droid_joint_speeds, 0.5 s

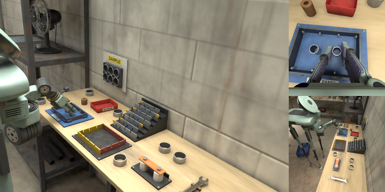R joints -111 68 61 141 102 91 -26, 563 243 38, 63 6 -78, 10 -100 0, 24. Torso joints 574. Camera -44 -997 697, 65 67 -37, 74 -67 7

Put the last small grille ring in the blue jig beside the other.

[0.00, -0.01, 0.00, 0.00, 0.00, 0.00, 0.00, 0.71, 0.000]
